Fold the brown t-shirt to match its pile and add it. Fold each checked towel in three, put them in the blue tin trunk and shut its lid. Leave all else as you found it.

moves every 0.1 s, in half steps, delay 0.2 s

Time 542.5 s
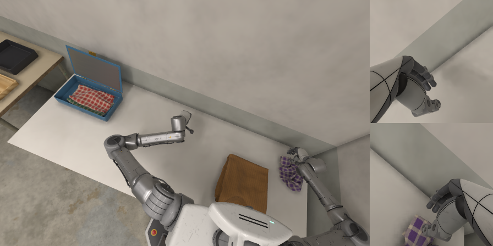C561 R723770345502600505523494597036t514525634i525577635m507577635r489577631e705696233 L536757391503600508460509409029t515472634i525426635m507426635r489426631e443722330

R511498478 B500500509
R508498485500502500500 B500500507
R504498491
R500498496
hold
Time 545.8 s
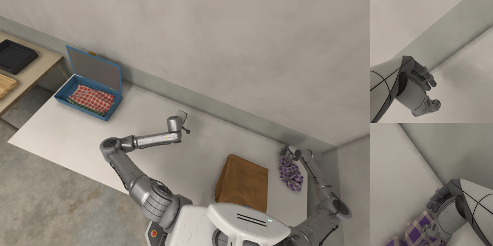C561 R722784349501598479493521598036t514525634i525577635m507577635r489577631e699699257 L530757391503600508463509407029t515472634i525426635m507426635r489426631e439722326

R498498492t500503500m500499500r500496500
R498498492t501510498i500495499m500497499r500495500
R497498495t500502500i500498500m500497500r500498500
R497498495t500502500i500496500m500496500r500498500
R499498494i500500501m499500500r500497500
R499498494t501509498i499495499m500498499r500496500
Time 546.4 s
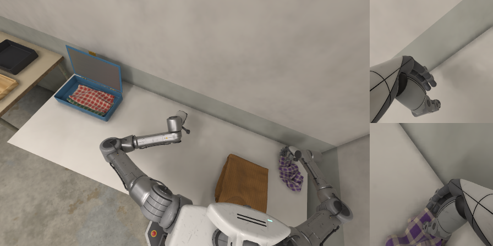C561 R722784348501598479493521598026t515531633i525573635m507574635r489572631e699699255 L530757391503600508463509407029t515472634i525426635m507426635r489426631e439722326

R499498494t501517495i499491497m500496498
R499500494t501518495i499490497m500495499r500498500
R497500495t500512496m500496499
R497498495t499506499i500496500m500497500r500498500
Rt499504499i500496500m500497500r500497500
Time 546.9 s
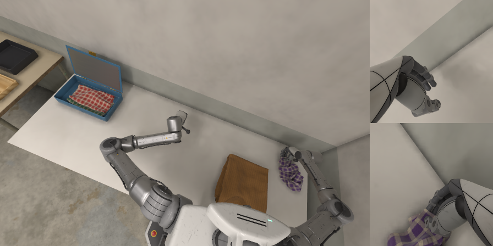C561 R722785347501598479493521598007t518544630i524565633m506569634r489568631e700699254 L530757391503600508463509407029t515472634i525426635m507426635r489426631e439722326

R498498496t499504499m500497500
Rt499506498i499494498m500496499r500496500
Rt499507498
R498498496t499507498m500497500
Rt500507498i500494498r500499500
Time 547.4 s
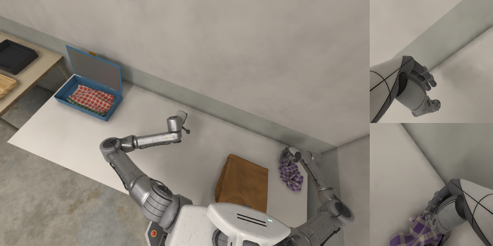C561 R722785346501598479493521598000t518547630i524563634m506564633r489565631e700699254 L530757391503600508463509407029t515472634i525426635m507426635r489426631e439722326

Rt500507497i500493498m500497500r500498500
Rt500508497i499492498
Rt500508497m500497499
R498498496t500508497i499492498r500499500
Rt500509497i499491497m500497499r500499500
Rt500509497
Rt500510496m500496499r500499500
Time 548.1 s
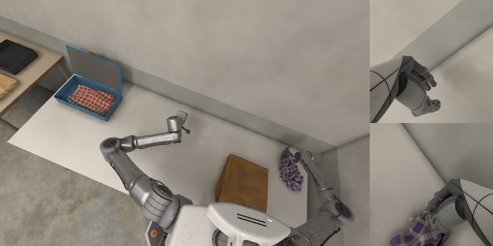C561 R722785346501598479493521598000t518547631i524563634m506562634r489561631e700699253 L530757391503600508463509407029t515472634i525426635m507426635r489426631e439722326

Rt500510496i499491497r500499500
Rt500510496
Rt500510496i499490497r500499500
R499496498t500511496
R499492498502500499500t500511496r500499500
R498488496504502498500t500511496
R496484497504504500500t500511495i499490496m500495498r500499500
R495480496504504500500t500511495
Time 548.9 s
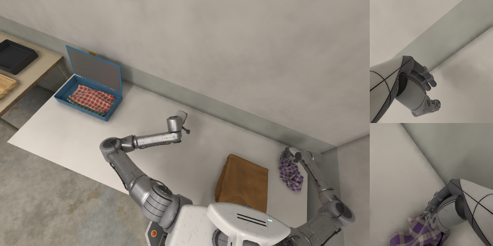C561 R722784346501598480494520598000t518548632i525562635m507562635r489559631e700699253 L530757391503600508463509407029t515472634i525426635m507426635r489426631e439722326

R497476495504502500500t500511495e505484493
R495476496505504502500t500511495
R495474496505504502500t500511495
R494472492508506503500t500511496
R491468491509508504500t500512496m499496498
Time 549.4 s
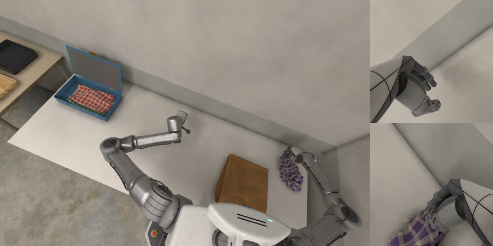C561 R722779346501599484496516599000t518547631i525562635m507561635r489558631e702695249 L530757391503600508463509407029t515472634i525426635m507426635r489426631e439722326

R492464488507508505500t500512496
R487460489507508505500t500511495
R486460489507508505500t500511495i498489496m500495498r500499500
R491474491506506503500t500511495
Rt500512495
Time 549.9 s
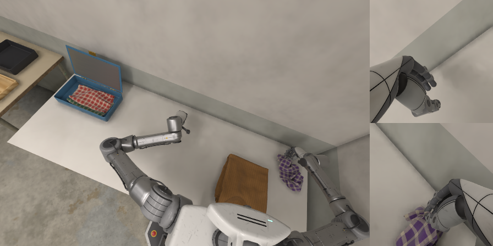C561 R719770344496600491503509600000t518548632i525562635m506561635r489558631e705690242 L530757391503600508463509407029t515472634i525426635m507426635r489426631e439722326

Rt500512495
Rt500512495
Rt500512495
Rt500512495
Rt500512495
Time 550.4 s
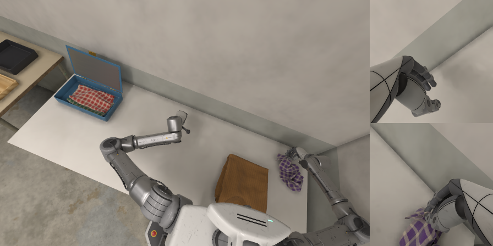C561 R718768343495600493505507600000t518547632i525562635m507561635r489557631e706689239 L531757391503600508463509407029t515472634i525426635m507426635r489426631e439722326

Rt500512495
Rt500512495
Rt500512495
Rt500512495
Rt500512495
R497494499t500512495
R495474498501502502500t500512495
R493452499504506503500t500512495
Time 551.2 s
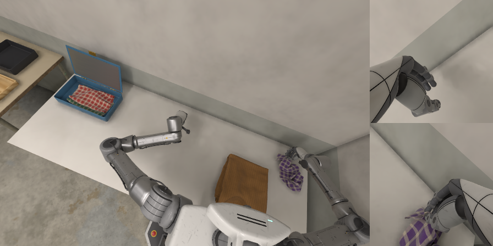C561 R718768343495600493505507600000t518547632i525562635m507561635r489557631e706689239 L530757391503600508463509407029t515472634i525426635m507426635r489426631e439722326

R490440498504508503500t500512495
R488438499504508503500t500512495
R487438500504506503500t500512495e503468492
R487438500504506503500t500512495
R485438501502506504500t500512495
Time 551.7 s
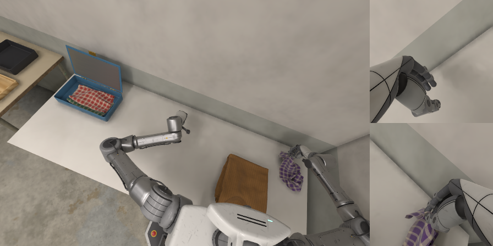C561 R717757344492600496510505599000t518547632i525562635m507561635r489557631e706684235 L530757391503600508463509407029t515472634i525426635m507426635r489426631e439722326

R485440501503506505500t500512495
R485440501505506504500t500512495
R483440502505506504500t500512495
R483440502502506504500t500512495
R483440502502506504500t500512495
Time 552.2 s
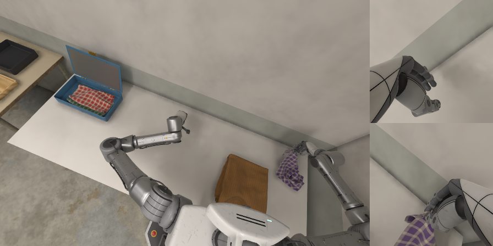C561 R713741345489599500515502599000t518547632i525562635m507561635r489557631e707676232 L530757391503600508463509407029t515472634i525426635m507426635r489426631e439722326

R481440503505506504500t500512495
R479440502505506504500t500512495
R479440502503504505500t500512495
R479440502503504505500t500512495
R475442504504504507500t500512495e497476504
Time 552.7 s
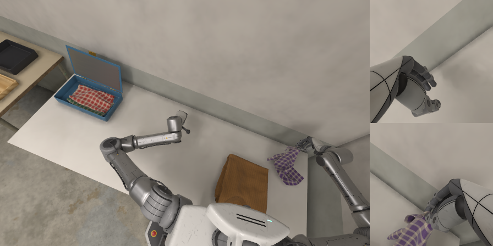C561 R708726346485599504521499598000t518547632i525562635m507561635r489557631e707671230 L530757391503600508463509407029t515472634i525426635m507426635r489426631e439722326

R475440504504504507500t500512495e497478504
R473440505504504507500t500512495
R473440505504504507500t501512495
R473442505503504505500t501512495
R471442506503504505500t500512495
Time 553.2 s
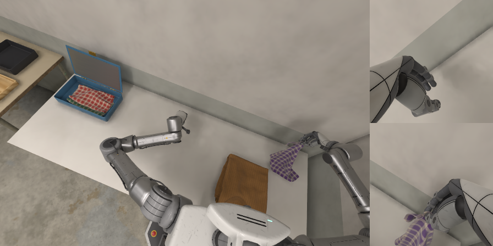C561 R702711347480598508525498597000t518547632i525562635m507561635r489557631e706665229 L530757391503600508463509407029t515472634i525426635m507426635r489426631e439722326

R470442507504504507500t500512495
R470442507504504507500t500512495
R469442505504504507500t501512495
R469444505504504507500t501512495
R469442505504504507500t501512495
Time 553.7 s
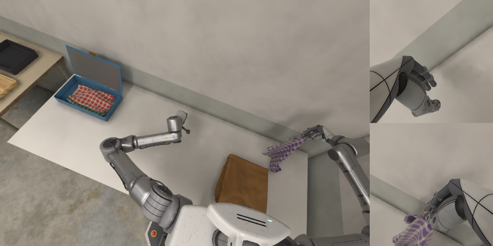C561 R695695350475596512529496596000t518547632i525562635m507561635r489557631e705661231 L530757391503600508463509407029t515472634i525426635m507426635r489426631e439722326

R470440507504504507500t500512495
R468438508504504507500t501512495e494480514
R467436506504504507500t501512495
R467434506504504507500t501512495
R465436507504504507500t501512495
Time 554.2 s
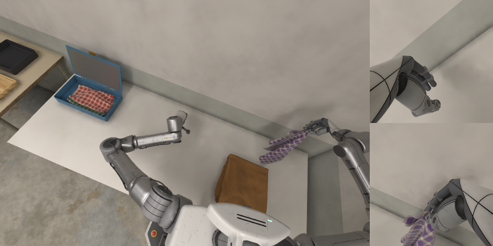C561 R686680352469594516533495594000t518547632i525562635m507561635r489557631e704657233 L530757391503600508463509407029t515472634i525426635m507426635r489426631e439722326

R465436507505502509500t501512495
R463438508505502509500t501512495
R462440509505504509500t501512495
R462444509504504507500t501512495
R461450507504502507500t501512495
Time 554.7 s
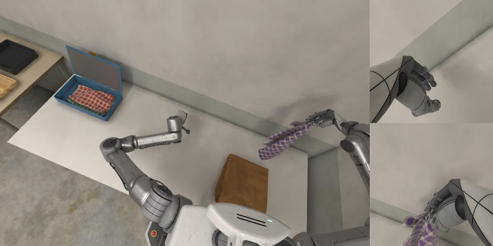C561 R677663355463591520536494593000t518547632i525562635m507561635r489557631e702653238 L530757391503600508463509407029t515472634i525426635m507426635r489426631e439722326

R459456508504502507500t501512495
R458466510504502507500t501512495
R456472511503500505500t501512495e489484526
R454480510503500505500t501512495e491488525
R452484511503500505500t501512495
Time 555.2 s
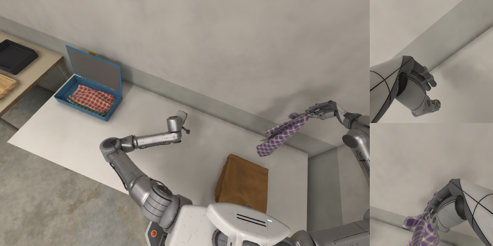C561 R666651358457587524539494592000t518547632i525562635m507561635r489557631e700649244 L530757391503600508463509407029t515472634i525426635m507426635r489426631e439722326

R448488513503500505500t501512495
R448488513503500505500t501512495
R445488515503500505500t501512495
R442488514503500505500t501512495
R438492516503500505500t501512495
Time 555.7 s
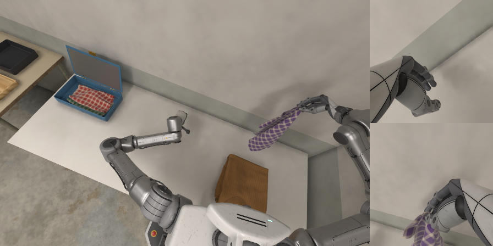C561 R653647362453585526539494592000t518547632i525562635m507561635r489557631e698647250 L530757391503600508463509407029t515472634i525426635m507426635r489426631e439722326

R439494518t501512495
R438494519502500504500t501512495e478490541
R437496517502500504500t501512495
R457496509t501512495
R485498501501500502500t501512495
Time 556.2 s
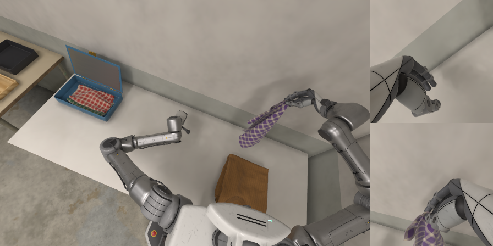C561 R637645367450582527540494592000t518547632i525562635m507561635r489557631e694645260 L530757391503600508463509407029t515472634i525426635m507426635r489426631e439722326

Rt501512495
Rt501512495
Rt501512495
Rt501512495
Rt501512495
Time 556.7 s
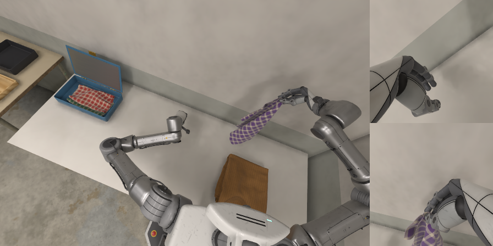C561 R632645369449582527540494592000t518547632i525562635m507561635r489557631e692645263 L530757391503600508463509407029t515472634i525426635m507426635r489426631e439722326

R500500496t501512495
R502500495t501512495
Rt501512495
Rt501512495
Rt501512495
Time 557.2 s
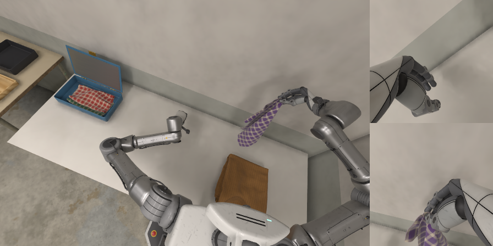C561 R632646369449582527540494592000t518547632i525562635m507561635r489557631e692645262 L530757391503600508463509407029t515472634i525426635m507426635r489426631e439722326

Rt501512495
Rt501512495 B500501500
Rt501512495 B498506500
Rt501512495 B494514500
Rt501512495 B491524500
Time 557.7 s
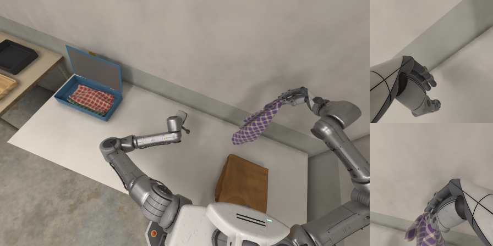C561 R632646369449582527540494592000t518547632i525562635m507561635r489557631e692645262 L530757391503600508463509407029t515472634i525426635m507426635r489426631e439722326

Rt501512495 B488532500
R487494497499500498500t501512495 B486540500
Rt501512495 B483546500
Rt501512495 B481552500
Rt501512495 B478557500
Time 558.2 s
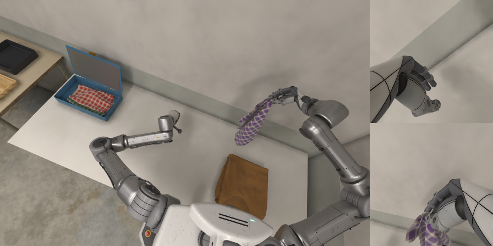C561 R618645369449582527540494592000t518547632i525562635m507561635r489557631e677645263 L516757391503600508464509407029t515472634i525426635m507426635r489426631e424722326

R496498497t501512495 B477561500
Rt501512495 B476564500
Rt501512495 B476566500
Rt501512495 B475567500
Rt501512495 B475566500
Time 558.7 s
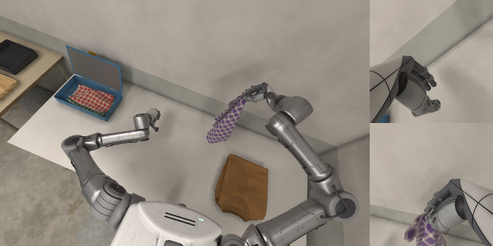C561 R585645369449582527540495592000t518547632i525562635m507561635r489557631e645645263 L483757391503600508463509407029t515472634i525426635m507426635r489426631e391722327

Rt501512495 B476565500
Rt501512495 B477562500
Rt501512495 B479557500
Rt501512495 B481552500
Rt501512495 B483546500
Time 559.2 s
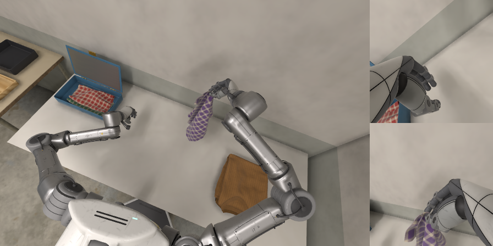C561 R547645370449582527540495592000t518547632i525562635m507561635r489557631e608645264 L446757392503600508463509407029t515472634i525426635m507426635r489426631e354722327

Rt501512495 B485540500
Rt501512495 B488532500
Rt501512495 B491524500
Rt501512495 B494515500
Rt501512495 B498507500
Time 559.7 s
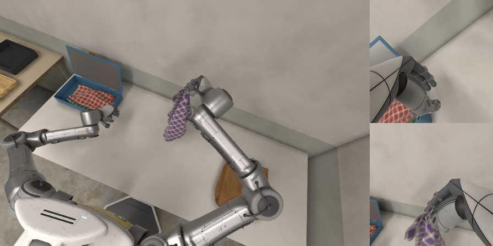C561 R522645370449582527540494592000t518547632i525562635m507561635r489557631e583645264 L421757392503600508463509407029t515472634i525426635m507426635r489426631e330722328

Rt501512495
Rt501512495
Rt501512495
Rt501512495
Rt501512495
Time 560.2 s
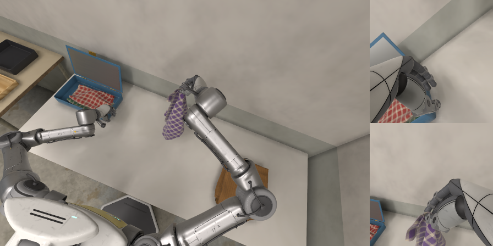C561 R519646371449582527540495592000t518547632i525562635m507561635r489557631e578645264 L417757393503600508463509407029t515472634i525426635m507426635r489426631e326722328

Rt501512495
Rt501512495
Rt501512495
Rt501512495
Rt501512495
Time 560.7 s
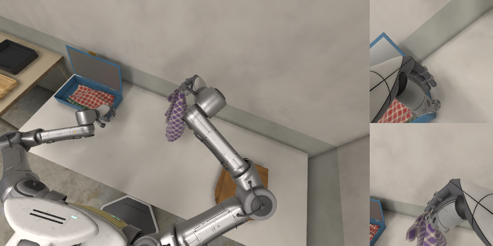C561 R518645370449582527540495592000t518547632i525562635m507561635r489557631e578645264 L417757393503600508463509407029t515472634i525426635m507426635r489426631e325722328

Rt501512495
R500500496t501512495 L504490495498500496500t500501500r500499500
R501506493t501512495 L517470494496500488500
R503512492t501512495 L528450492495500482500t500501500i500499500m500499500
R503514489t501512495 L531442491494500480500
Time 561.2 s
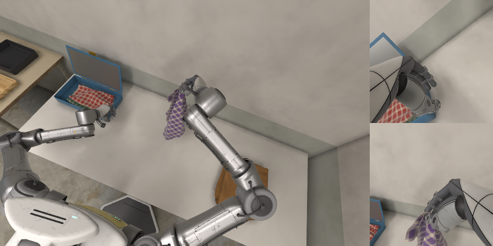C561 R518646370449582527540495592000t518547632i525562635m507561635r489557631e578645264 L417756392504600507464508407029t515472634i525426635m507426635r489426631e325722328

R502512490t501512495 L533444490492500480500t500501500m500499500
R502512490t501512495 L535446489492500480500
R503514492t501512495 L535446489493500479500t500501500i500499500m500499500r500499500
R501514493t501512495 L533446490493500479500
R500514491t501512495 L535448489492500480500t500501500m500499500r500499500
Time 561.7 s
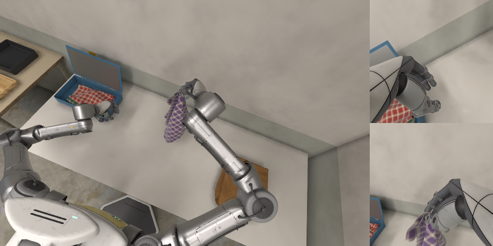C561 R519649369449582527540494592000t518547632i525562635m507561635r489557631e580647262 L426743390521598501465509407031t515473634i525426635m507425635r489425631e327719331

R500514491t501512495 L535448489492498480500
R501514493t501512495 L537448490493498479500t500501500i500499500r500499500
R501514493t501512495 L537450490494500480500
R501514493t501512495 L537452490494500480500t500501500m500499500r500499500
R499514494t501512495 L537450488493500479500
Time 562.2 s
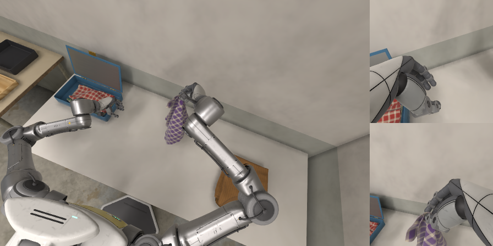C561 R519654368449582527540494592000t518547632i525562635m507561635r489557631e581649261 L436729388540592495468509406033t515474634i525424635m507424635r489424631e331719334

R499514494t501512495 L537452488493500479500
R499514494t501512495 L539452489493500481500
R499514494t501512495 L539452489493498481500
R499514494t501512495 L541454488494498480500
R497514495t501512495 L541454488494500480500
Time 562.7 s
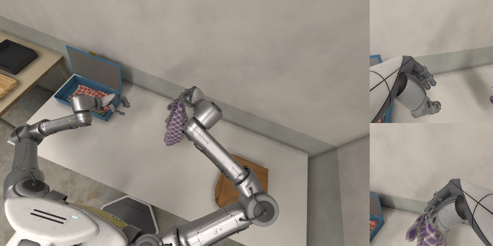C561 R519658367449582527540494592000t518547632i525562635m507561635r489557631e583651260 L447716385555583490469509405035t514475634i525424635m507423635r489423631e337720338

R497514495t501512495 L541454488493500479500
R497514495t501512495 L541454488493498479500
R500516496t501512495 L543456487494498480500
R500516496t501512495 L543456487494500480500
R499514494t501512495 L543458487494500480500
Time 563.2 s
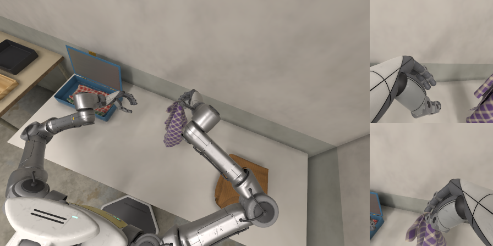C561 R519662366449582527540495592000t518547632i525562635m507561635r489557631e584653259 L459704382570570486472508404035t514475634i525424635m507423635r489423631e347723343

R497514495t501512495 L544456489494498480500
R498514496t501512495 L545456488494498480500
R498516496t501512495 L546458485493498481500
R498516496t501512495 L546458485494500480500
R498512496t501512495 L539466489496500484500
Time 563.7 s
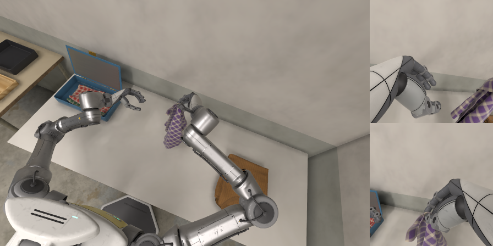C561 R519667365449582527540495592000t518547632i525562635m507561635r489557631e584655258 L471692380581556483475507404035t514475634i525424635m507423635r489423631e359726347

R498506496t501512495 L521480493497500490500
Rt501512495
Rt501512495
Rt501512495
Rt501512495
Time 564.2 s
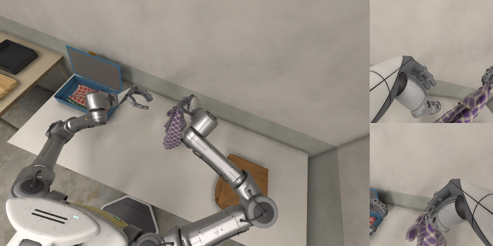C561 R519670365449582527540495592000t518547632i525562635m507561635r489557631e585657258 L480685378586546481475506403035t514475634i525424635m507423635r489423631e368727348

Rt501512495
Rt501512495 L497500499
Rt501512495 L495502498
Rt501512495
Rt501512495
